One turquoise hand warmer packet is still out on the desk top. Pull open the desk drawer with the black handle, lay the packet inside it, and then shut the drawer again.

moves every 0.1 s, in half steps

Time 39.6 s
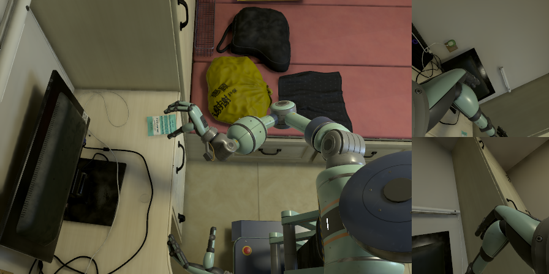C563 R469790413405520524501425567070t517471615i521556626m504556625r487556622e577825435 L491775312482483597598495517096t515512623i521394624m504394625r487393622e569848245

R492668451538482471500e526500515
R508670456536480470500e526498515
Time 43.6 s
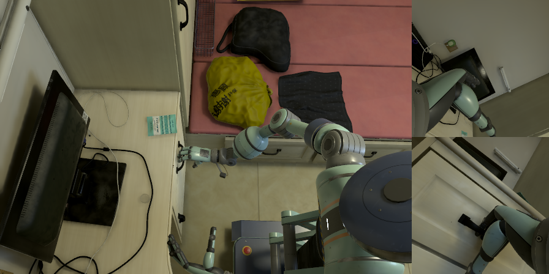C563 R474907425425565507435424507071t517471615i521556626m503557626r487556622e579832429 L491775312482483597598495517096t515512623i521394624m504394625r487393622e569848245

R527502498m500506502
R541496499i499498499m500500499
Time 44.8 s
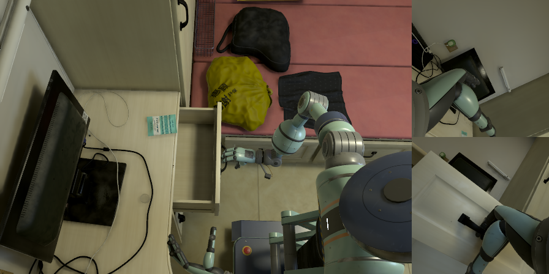C563 R524907423425566507435424506069t517471615i520554624m504555625r489554621e605823443 L491775312482483597598495517096t515512623i521394624m504394625r487393622e569848245

R604498496r500499500
R598498497r500500499
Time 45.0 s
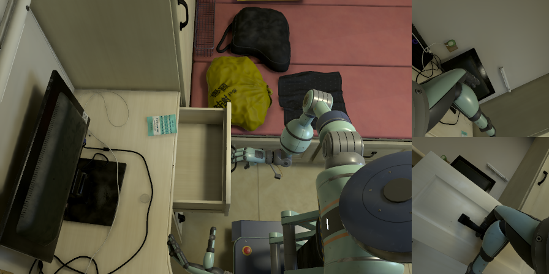C563 R535907423425566507435425506069t517471615i520553624m504555625r489554621e609822445 L491775312482483597598495517096t515512623i521394624m504394625r487393622e569848245

R590500498e520494503
R571500499e512498501
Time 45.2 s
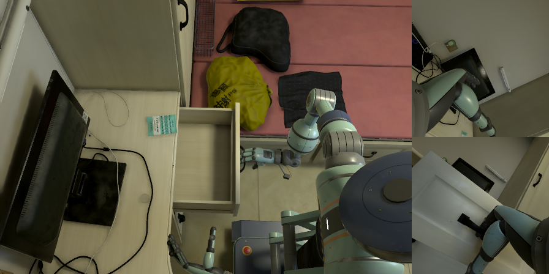C563 R543907423425566507435424506069t517471615i520553624m504555625r489554620e612821445 L491775312482483597598495517096t515512623i521394624m504394625r487393622e569848245

R551498499
R538498496r500495499
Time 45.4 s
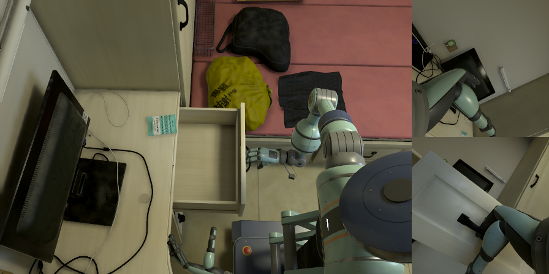C563 R548907422425565507435424506069t517471615i520553624m504555625r489554620e614820446 L491775312482483597598495517096t515512623i521394624m504394625r487393622e569848245

R530500498
R520500500
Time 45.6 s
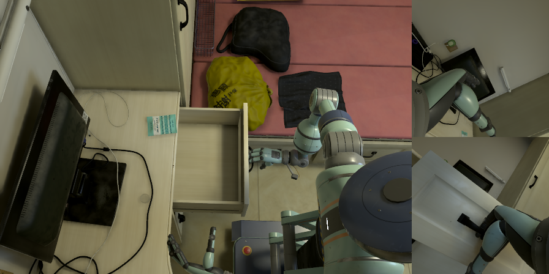C563 R550907422425565507435424506068t517471615i520552624m504555625r489552620e615820446 L491775312482483597598495517096t515512623i521394624m504394625r487393622e569848245

Rr500498499
hold
hold
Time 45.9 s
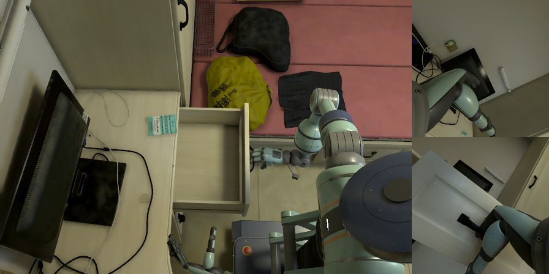C563 R551907422425565507435424506068t517471615i520552623m504555625r489551620e615820445 L491775312482483597598495517096t515512623i521394624m504394625r487393622e569848245

R501480498
R501462498
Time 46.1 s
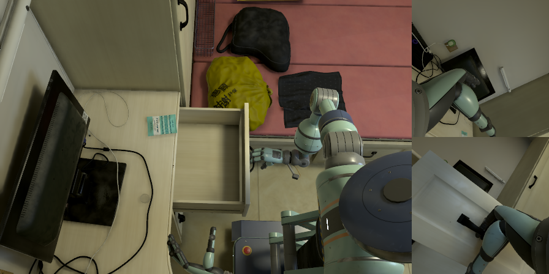C563 R551906422425566507435424506068t517471615i520551623m504555625r489551620e615819446 L491775312482483597598495517096t515512623i521394624m504394625r487393622e569848245

R503452502r501498499
R510448503
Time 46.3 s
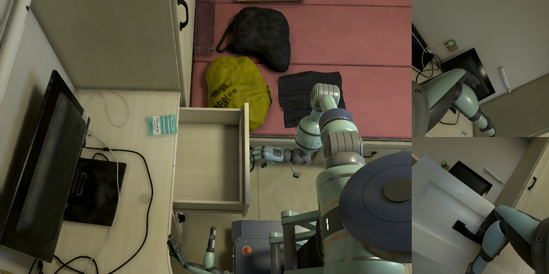C563 R551901422425566507435425506068t517471615i520551623m504555625r489551619e615815449 L491775312482483597598495517096t515512623i521394624m504394625r487393622e569848245

R522434507499496502500
R533418513499492502500
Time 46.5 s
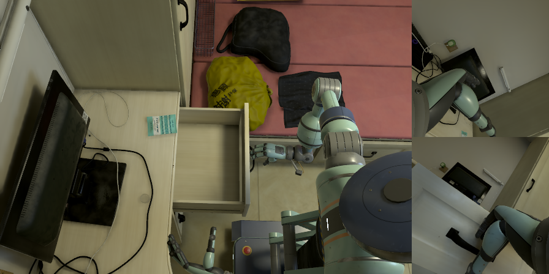C563 R553894423425566506435425506068t517471615i520551623m504555625r489550619e615809452 L491775312482483597598495517096t515512623i521394624m504394625r487393622e569848245

R531404516
R519396515
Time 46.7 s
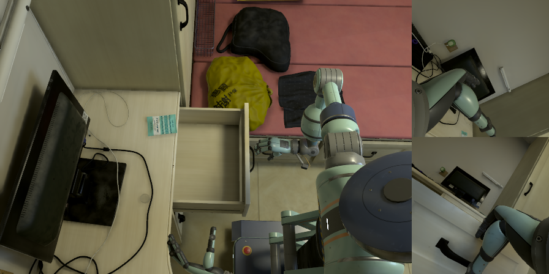C563 R556884425425566505434425504068t517471615i520551623m504555625r489550619e615799456 L491775312482483597598495517096t515512623i521394624m504394625r487393622e569848245

R510392513
R500394513500502503500
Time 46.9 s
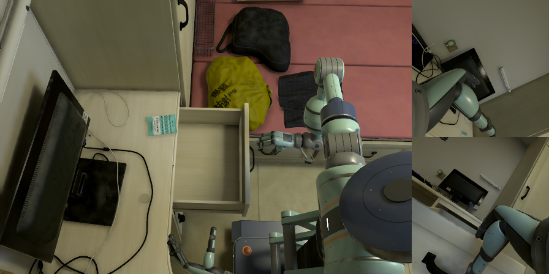C563 R558872426425566505434425504068t517471615i520551623m504555625r489550619e613788460 L491775312482483597598495517096t515512623i521394624m504394625r487393622e569848245

R482396517500506503500
R461406521
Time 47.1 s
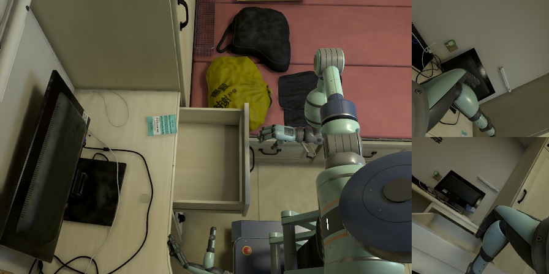C563 R556861428425565506435424505068t517471615i520551623m504555625r489550619e610777461 L491775312482483597598495517096t515512623i521394624m504394625r487393622e569848245

R435430523499504502500
R412456523500506503500
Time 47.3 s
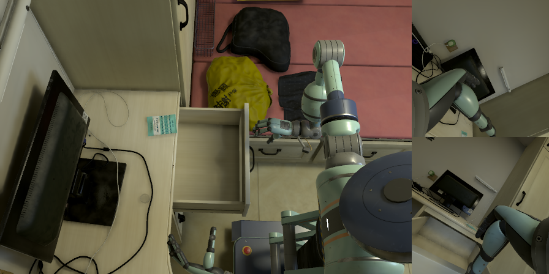C563 R549853430425565507435424507068t517471615i520551623m504555625r489550619e608769462 L491775312482483597598495517096t515512623i521394624m504394625r487393622e569848245

R400480522502506501500
R399496520500504500500
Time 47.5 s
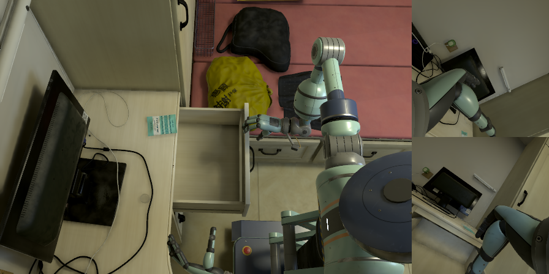C563 R538850433425565510436424508068t517471615i520551623m504555625r489550619e607767462 L491775312482483597598495517096t515512623i521394624m504394625r487393622e569848245

R396500521500504500500
R397500522500504500500
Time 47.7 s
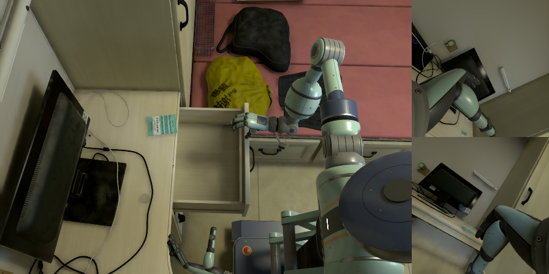C563 R526850435425565511436424509068t517471615i520551623m504555625r489550619e607769462 L491775312482483597598495517096t515512623i521394624m504394625r487393622e569848245

R395500522502504501500
R396500521502506501500
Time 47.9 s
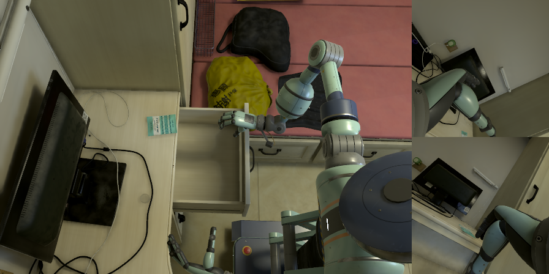C563 R514850438425565512436424510068t517471615i520551623m504555625r489550619e606774462 L491775312482483597598495517096t515512623i521394624m504394625r487393622e569848245

R395500522
R397502522500504500500
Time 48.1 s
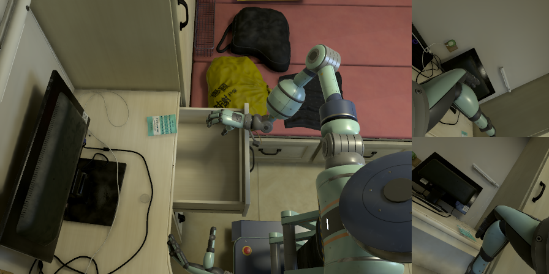C563 R502850440425565513436424511068t517471615i520551623m504555625r489550619e605780461 L491775312482483597598495517096t515512623i521394624m504394625r487393622e569848245

R396502521500506500500
R396502521e457588477
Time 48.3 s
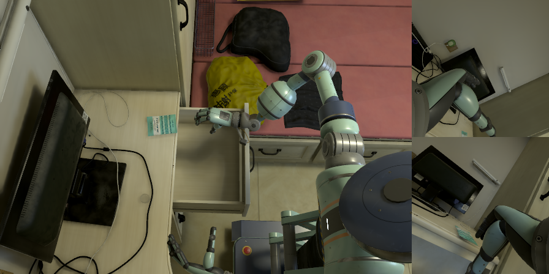C563 R491851442425565515437424513068t517471615i520551623m504555625r489550619e603788460 L491775312482483597598495517096t515512623i521394624m504394625r487393622e569848245

R405504518500504500500e449582474
R416508514502504501500e446578469
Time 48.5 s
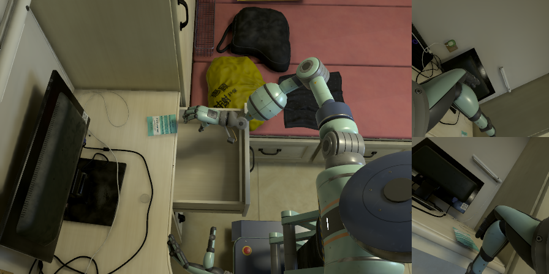C563 R479851444425565515437424514068t517471615i520551623m504555625r489550619e599795458 L491775312482483597598495517096t515512623i521394624m504394625r487393622e569848245

R428518508
R438520505
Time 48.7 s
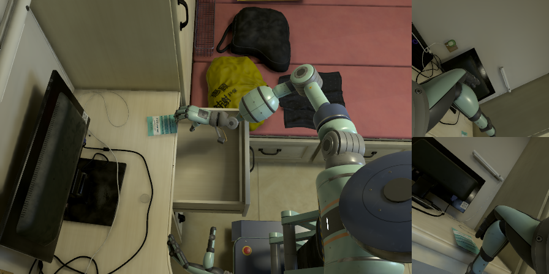C563 R471852446425564516437423514068t517471615i520551623m504555625r489550619e594801455 L491775312482483597598495517096t515512623i521394624m504394625r487393622e569848245

R450524502
R463518502
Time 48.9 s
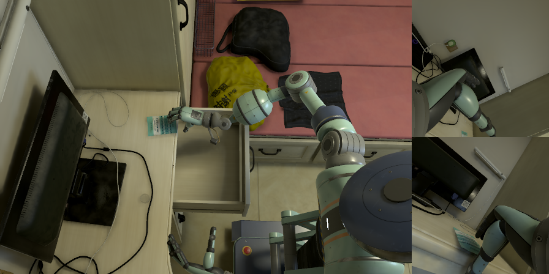C563 R465855446425564516437424514068t517471615i520551623m504555625r489550619e590806452 L491775312482483597598495517096t515512623i521394624m504394625r487393622e569848245

R482510501
R498502499
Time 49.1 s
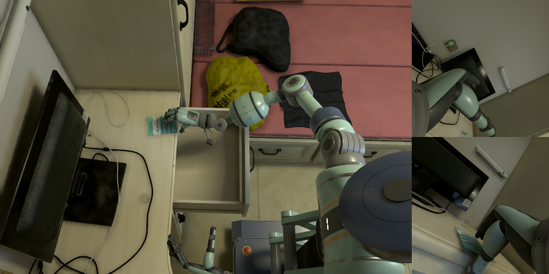C563 R462857446425565516437424514068t517471615i520551623m504555625r489550619e588808450 L491775312482483597598495517096t515512623i521394624m504394625r487393622e569848245

hold
hold
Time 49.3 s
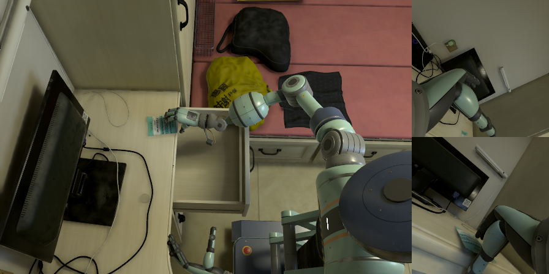C563 R462856446425564516437424514068t517471615i520551623m504555625r489550619e588808450 L491775312482483597598495517096t515512623i521394624m504394625r487393622e569848245

hold
hold
hold
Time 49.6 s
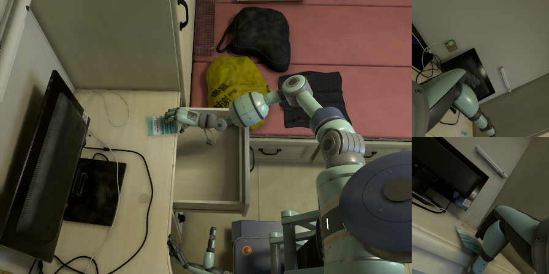C563 R462857446425564516437424514068t517471615i520551623m504555625r489550619e588808450 L491775312482483597598495517096t515512623i521394624m504394625r487393622e569848245

R504498501
hold
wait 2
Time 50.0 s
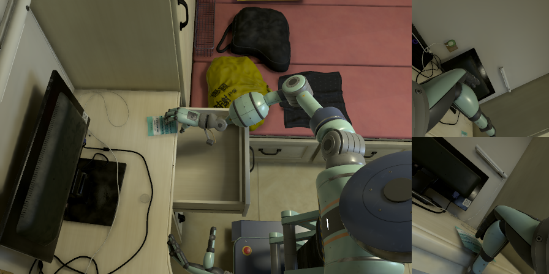C563 R462857446425564516437424514068t517471615i520551623m504555625r489550619e588808450 L491775312482483597598495517096t515512623i521394624m504394625r487393622e569848245

R503510500
R501522498
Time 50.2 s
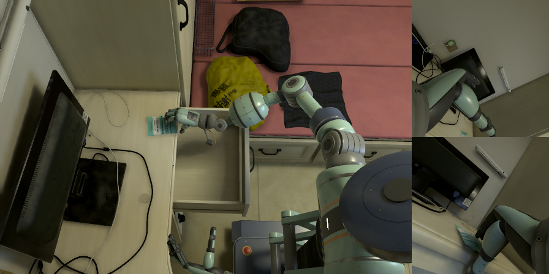C563 R462858446425564517437424514068t517471615i520551623m504555625r489550619e588809450 L491775312482483597598495517096t515512623i521394624m504394625r487393622e569848245

R501526498
R500522500
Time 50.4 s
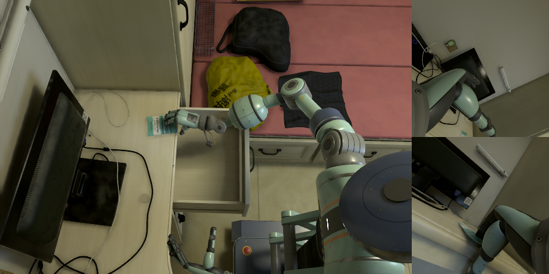C563 R462861446425564517437423514068t517471615i520551623m504555625r489550619e588811449 L491775312482483597598495517096t515512623i521394624m504394625r487393622e569848245

R501514498
hold
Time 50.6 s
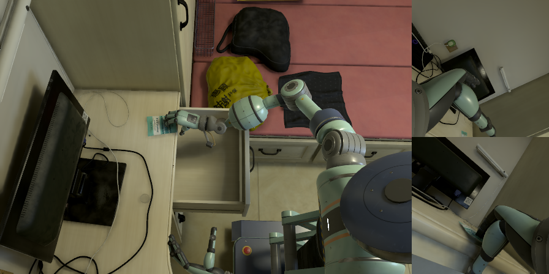C563 R462861446425564517438423514068t517471615i520552623m504556625r489550619e587812448 L491775312482482597598495517096t515512623i521394624m504394625r487393622e569848245

hold
hold
hold
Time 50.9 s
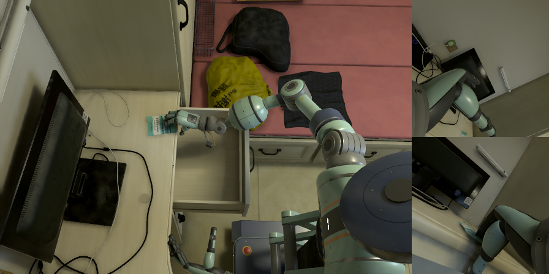C563 R462861446425564517438423514068t517471615i520552623m504556625r489550619e587812448 L491775312482483597598495517096t515512623i521394624m504394625r487393622e569848245

R513510500t498520509i501506502m500496500r498503503
R526510499t498522509m500495500r498501503
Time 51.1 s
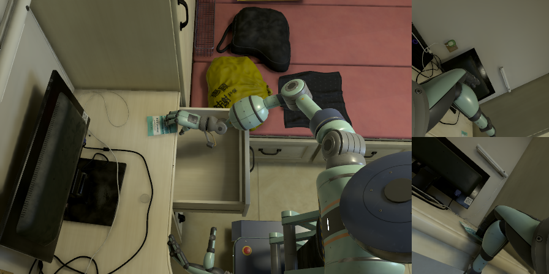C563 R463862445425564517438423514061t516481620i520556625m504558627r488553621e588812448 L491775312482483597598495517096t515512623i521394624m504394625r487393622e569848245

R530508500m500495499r498499502
R533506500m500496497r500494500
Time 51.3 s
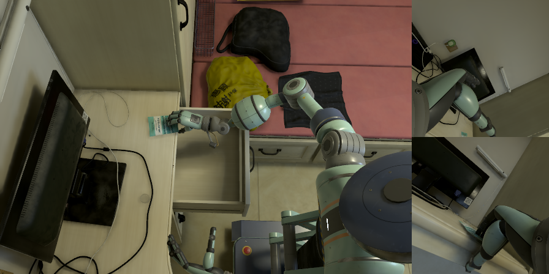C563 R466862445425564517438423513051t515492624i521557625m504559628r487554623e590811449 L491775312482483597598495517096t515512623i521394624m504394625r487393622e569848245

R536506500t500505501r500497499
R534506498t500507500
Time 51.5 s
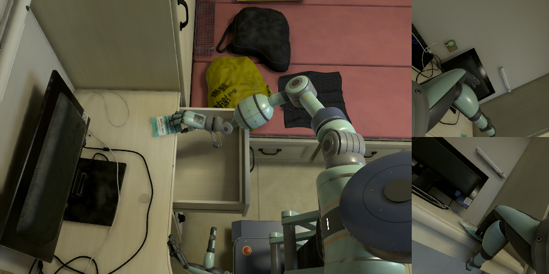C563 R469862445425564517438423513049t515494624i521557625m504559627r486555624e592810451 L491775312482483597598495517096t515512623i521394624m504394625r487393622e569848245

R531506499t500506500
R530506500t500505500e499498502
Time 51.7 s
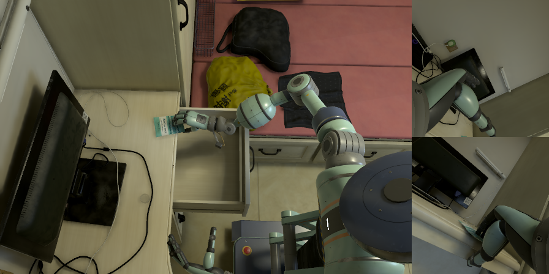C563 R472862445425564517438423513044t515499624i521558625m504559627r486555623e594808452 L491775312482483597598495517096t515512623i521394624m504394625r487393622e569848245

R523506500t500505500
Rt500506500
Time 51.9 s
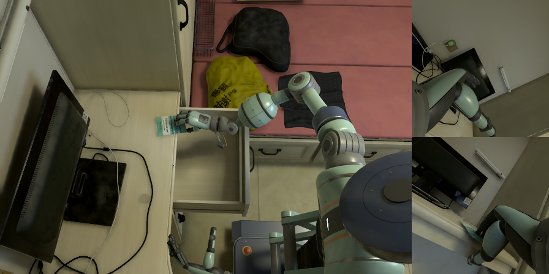C563 R473862445425564517438423513041t515502624i521558625m504559627r487554623e594807453 L491775312482483597598495517096t515512623i521394624m504394625r487393622e569848245

Rt500507500m500496498
Rt500508500
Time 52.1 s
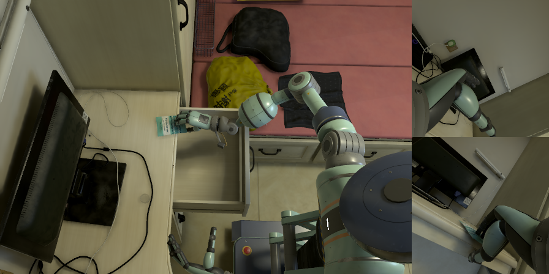C563 R473862445425564517438423514037t515506624i521558625m503559627r487553623e594807453 L491775312482483597598495517096t515512623i521394624m504394625r487393622e569848245

Rt500509500r501498499
Rt500510500
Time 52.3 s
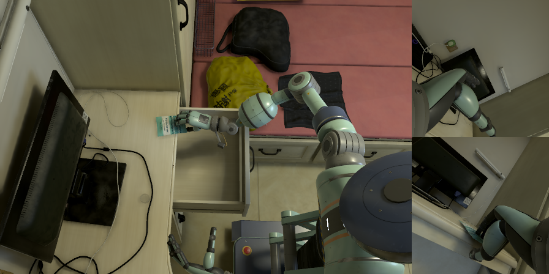C563 R473862445425564517438423514032t515512624i521558625m503559627r487553622e594807453 L491775312482483597598495517096t515512623i521394624m504394625r487393622e569848245

Rt500511500m501497499
Rt500510500
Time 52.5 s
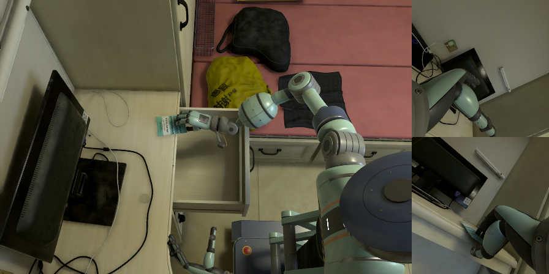C563 R473862445425564517438423514025t516519624i521558625m504559627r487553622e594807453 L491775312482483597598495517096t515512623i521394624m504394625r487393622e569848245

Rt499509500
Rt499508500
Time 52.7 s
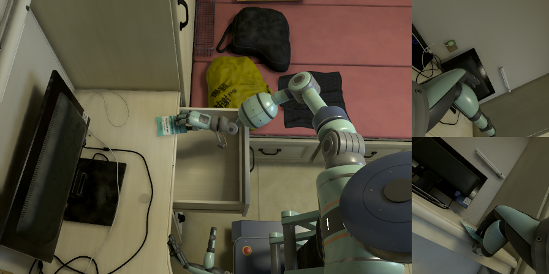C563 R473862445425564517438423514020t515524624i521558625m504559627r487553622e594807453 L491775312482483597598495517096t515512623i521394624m504394625r487393622e569848245

Rt500507500
R503504500t500507500
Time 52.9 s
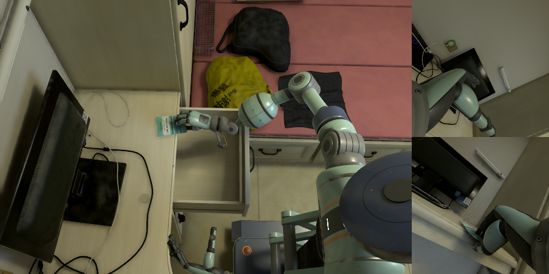C563 R473862445425564517438423514015t515528625i521558625m504559627r487553622e594807453 L491775312482483597598495517096t515512623i521394624m504394625r487393622e569848245

Rt500507500
Rt500506500
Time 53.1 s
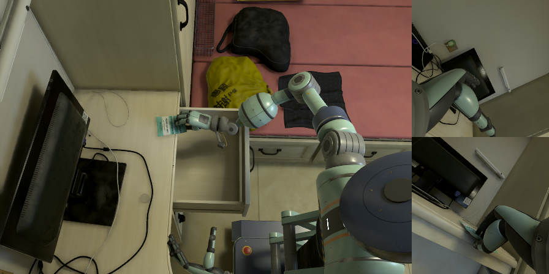C563 R473862445425564517438423514011t515533625i521558625m504559627r487553622e594807453 L491775312482483597598495517096t515512623i521394624m504394625r487393622e569848245

R503504500498500499500t500506500
Rt500506500
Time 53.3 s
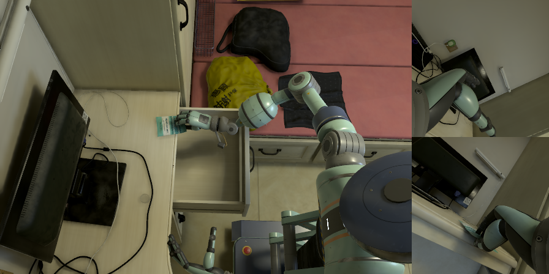C563 R473862445425564517438423514008t515536625i521558625m504559627r487553622e594807453 L491775312482483597598495517096t515512623i521394624m504394625r487393622e569848245

Rt500506499
Rt500506499
